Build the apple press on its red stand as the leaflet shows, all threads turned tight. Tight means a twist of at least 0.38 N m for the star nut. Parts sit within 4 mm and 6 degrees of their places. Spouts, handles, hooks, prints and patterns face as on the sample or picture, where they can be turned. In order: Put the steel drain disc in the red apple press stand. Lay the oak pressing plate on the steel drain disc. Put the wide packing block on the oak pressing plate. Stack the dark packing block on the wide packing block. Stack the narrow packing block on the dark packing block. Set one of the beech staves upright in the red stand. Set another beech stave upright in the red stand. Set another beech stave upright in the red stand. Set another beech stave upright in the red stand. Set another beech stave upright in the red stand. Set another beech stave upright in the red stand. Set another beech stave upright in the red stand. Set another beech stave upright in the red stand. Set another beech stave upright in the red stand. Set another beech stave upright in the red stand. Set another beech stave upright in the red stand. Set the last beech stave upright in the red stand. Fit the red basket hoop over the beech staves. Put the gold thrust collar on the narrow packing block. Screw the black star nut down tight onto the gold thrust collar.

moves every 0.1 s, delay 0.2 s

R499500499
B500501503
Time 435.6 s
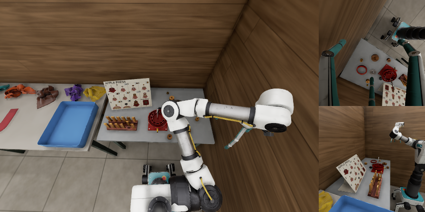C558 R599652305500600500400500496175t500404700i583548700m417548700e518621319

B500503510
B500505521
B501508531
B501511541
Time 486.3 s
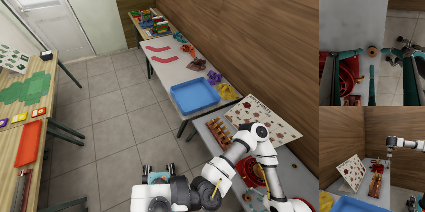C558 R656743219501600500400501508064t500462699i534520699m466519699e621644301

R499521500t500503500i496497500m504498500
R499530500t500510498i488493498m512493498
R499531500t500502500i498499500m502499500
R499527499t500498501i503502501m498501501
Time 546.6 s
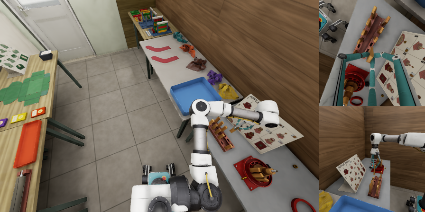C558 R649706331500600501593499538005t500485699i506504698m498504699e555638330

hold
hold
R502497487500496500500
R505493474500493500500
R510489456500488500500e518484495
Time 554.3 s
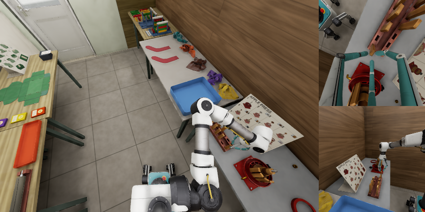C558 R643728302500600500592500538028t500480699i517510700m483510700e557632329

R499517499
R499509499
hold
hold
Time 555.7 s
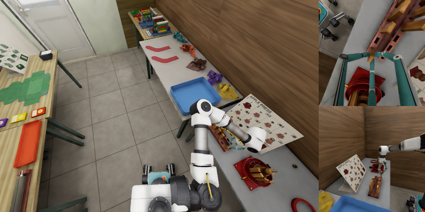C558 R643736303500600500592500538013t500486700i510507700m489508700e557637330

Rt500518493i484487491m515488492
R499499499i484488492m515488493
R499490499
R499477499i485488493
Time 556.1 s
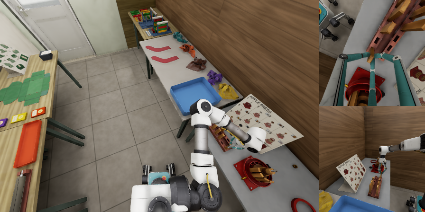C558 R642736303500600500592500538005t500487699i504506697m495506697e557637330

R499458499e496475495
R498445499e495468492
R499438499e494466491
R499439499e495470491
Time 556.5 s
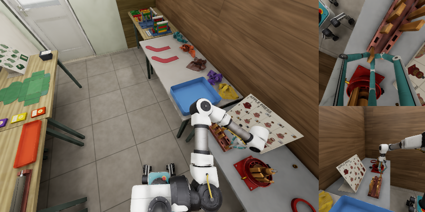C558 R642729303500600500592500538005t500487699i504506698m495506697e556634329

R499451499e497476492
R499464499e500483494
R499480498i486487492e502489496
hold
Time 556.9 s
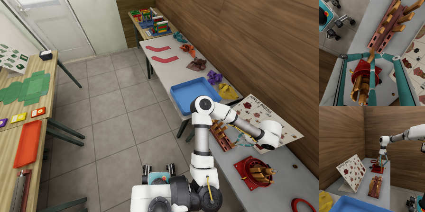C558 R643709303501600500592499538005t500487699i504506698m495506697e553623326

hold
hold
R509500492500494500500
R520500485500488500500
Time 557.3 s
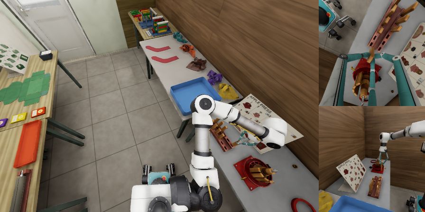C558 R643704303500600500592500538005t500487699i504506698m495506697e553620325

R531500478500482500500
R537500474500478500500
R540499472500476500500
R541499471500475499500
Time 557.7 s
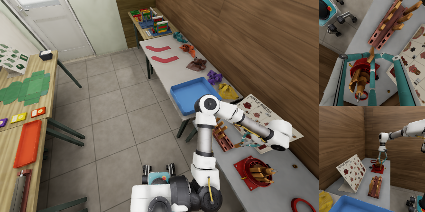C558 R650704298500600500586500551005t500487699i504506698m495506697e563618323

R540499471500475499500e548490482
R540499471500475499500t500517494i487486492m514487492e547489479
R540499471500475499500
R540499471500475499500
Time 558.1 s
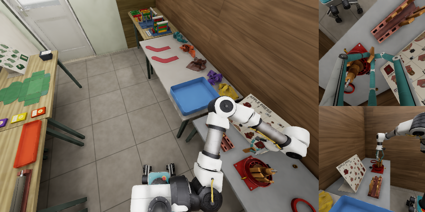C558 R662704291500600500571500571005t500487699i504506698m495506697e575615320

R539499471499475499500i485488492m515489493
R538499471499475500500
R537499471500475500500
R536499471500476500500
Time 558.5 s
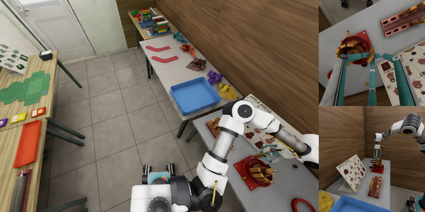C558 R677704280500600500544500590005t500487699i504506698m495506697e593612310

R533500470500476499500
R529500469500475499500
R522500466500475499500
R516500464500475499500
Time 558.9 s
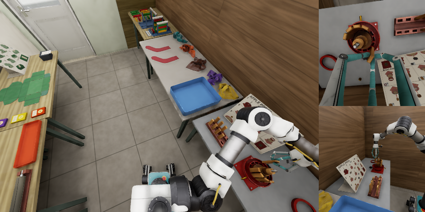C558 R689703271500600500517500599005t500487699i504506698m495506697e605611301

R507502462500476499500e521492473
R499504463500475499500
R488509463500476500500
R480513464499477500500
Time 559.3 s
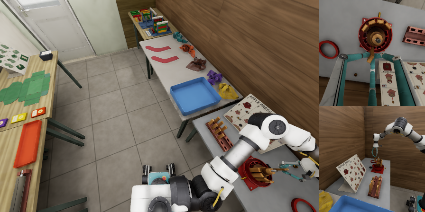C558 R694704261500600500492500600005t500487699i504506698m495506697e610609295

R476519470499483500500
R477522478499489500500
R484521488
R491516494500498500500
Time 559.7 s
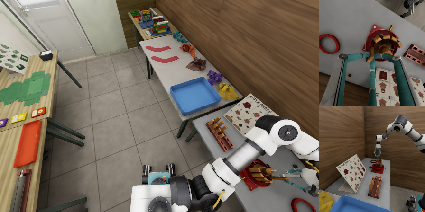C558 R690707249500600500466500594005t500487699i504506698m495506697e611604290

R497510498
hold
hold
hold
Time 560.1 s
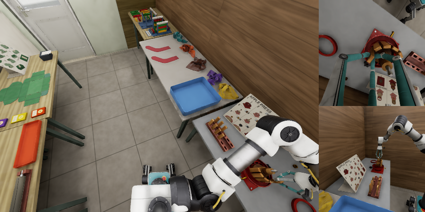C558 R686713246500600500462500592005t500487699i504506698m495506697e612604289

hold
R499502498
R499504498
R499506498
R499507499
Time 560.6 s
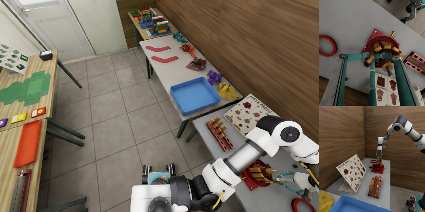C558 R686714246500600500462500592005t500487699i504506698m495506697e612604289

R499507499
R499507499
R499507500
R498507500
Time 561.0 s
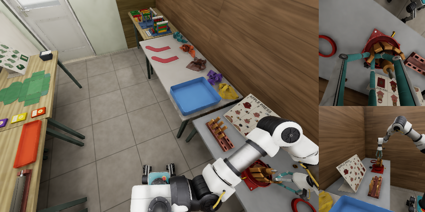C558 R686716246500600500462500592005t500487699i504506698m495506697e613605289

R498507500
R497507500
R497507501
R498508501
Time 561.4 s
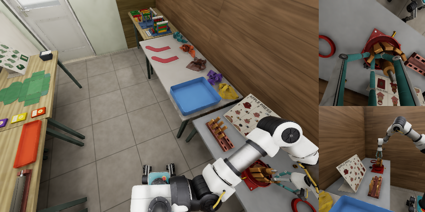C558 R686718246500600500462500592005t500487699i504506698m495506697e613606289

R498508500
R499507499
R499505499
hold
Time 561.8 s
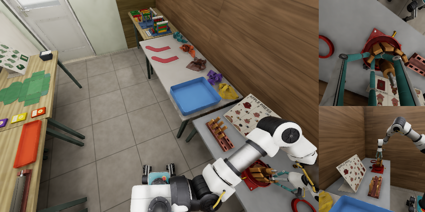C558 R686721247500600499462501592005t500487699i504506698m495506697e614607289

hold
hold
R498500499t500513496i489491495m511491495
R498499499t500504499i496497499m504497499
Rt500499500i501500500m499500500
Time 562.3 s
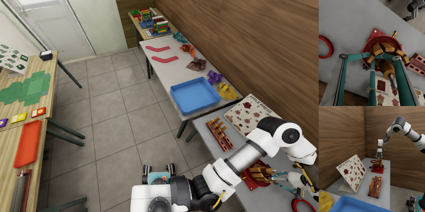C558 R686722247500600500462501592005t500487699i504506698m495506697e614607289

R499496499t500499500i501500500m499500500
R499487499t500499499i502501499m498501499
R498476498500499500500t500498500m498501500
R491465494500494500500t500495500i507503500m493503500
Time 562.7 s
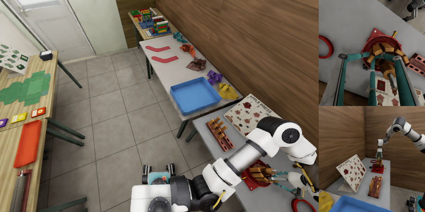C558 R686721247500600500462500592009t500485699i505507698m494507698e613606289

R483460491500487500500t500494500i510503501m491503501
R474464490500481500500t500496500m492502501e481474496
R467473495500478500500t500499500i506501501m495501501
R464484504500476500500t500501500
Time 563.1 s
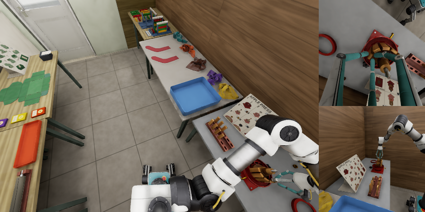C558 R683710245500600500454501589023t500479699i513510698m486510698e607600289

R463493515500475501500
R465500527500475501500m499500501
R468505536500475501500
R470508543500475500500
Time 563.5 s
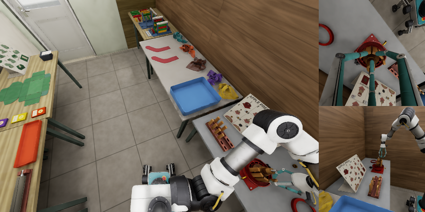C558 R672704248500600500431500573027t500479699i517510699m483510699e597592291

R471510547500475500500
R471512550500475500500
R472513551500475500500
R472513552500475500500e476494506
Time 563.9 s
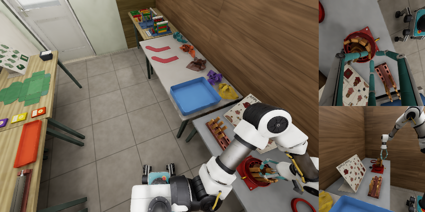C558 R662707262500600500413500550028t500479699i517510699m482510700e586588295

R472514553501475500500e478495505
R472514553501475500500e480497505
R473514554501475500500
R472515555500475500500
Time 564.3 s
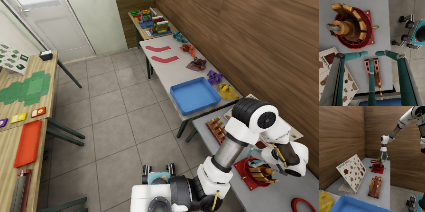C558 R653711280500600499403501523028t500479699i517510699m482510700e577586297

R472515555500475501500
R472516555501475500500
R473517554501475501500
R473519556501476500500
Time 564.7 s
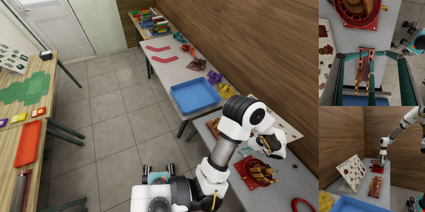C558 R645715296500600499400500497028t500479699i517510699m482510700e571586300

R473522555501479500500
R477524547501485500500
R482526535
R490528520
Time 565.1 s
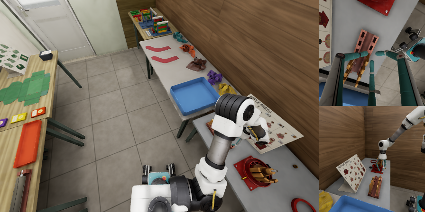C558 R636722314500600499405500470028t500479699i517510699m482510700e566589304

R495529509501499500500
R498525502
R499519499
hold
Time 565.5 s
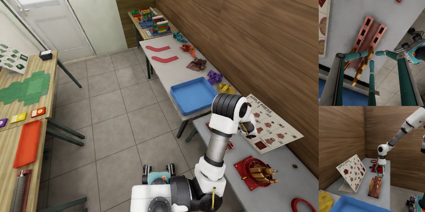C558 R632731324500600500407500463028t500479699i517510699m482510700e567593308

hold
hold
hold
Rt500502501i499499501m503498500
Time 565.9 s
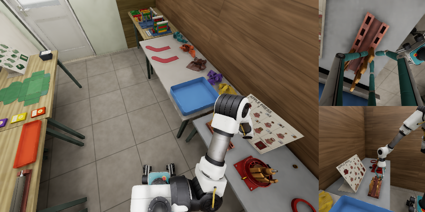C558 R632735324500600500407500463028t500479699i517510699m482510700e570595308

Rt500504501i497498501m505497500
Rt500505500
Rt500506500i495497500m505497500
Rt500506500i495497500m505497500
Rt500506500i495497500m505497500
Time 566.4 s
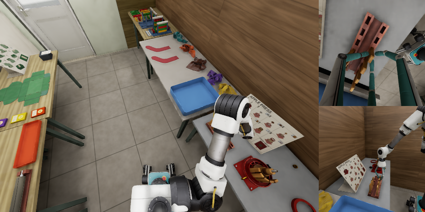C558 R632735324500600500407500463019t500484700i514509700m487508700e570595308

Rt500504498i496497498m504497498
R499501499t500510496i489492495m510492495
Rt500516493i483488491m517488491
Rt500518493i484487492m517487492
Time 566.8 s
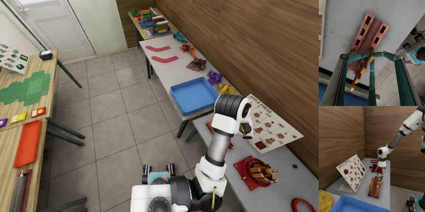C558 R632735324500600500407500463012t500486700i510507700m491507700e570595308

R499498499t500519492i490488494m512487493
R499489499t500517494m511486494
R499476499i491487495m510486494
R499459499
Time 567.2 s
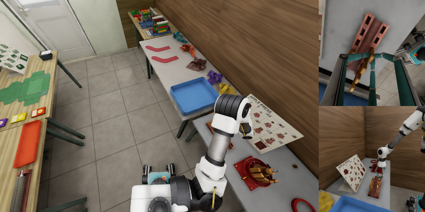C558 R632736324500600500407500463006t500487699i505506697m496506698e570595308

R498445499i491486495m509485494
R499438499e473480487
R498439499i486489493m514489493
R499451498
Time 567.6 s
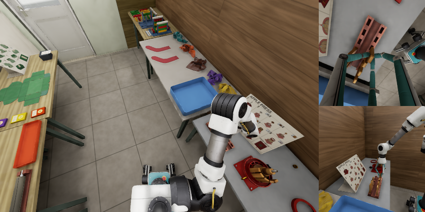C558 R632724324500600500407500463006t500487699i505506698m495505698e563591306

R499465499
R499481499
hold
R499497499
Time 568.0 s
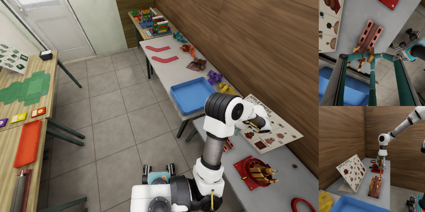C558 R632707324500600500407501463005t500487699i504506698m496506698e556585302

hold
hold
hold
R509500491500504500500
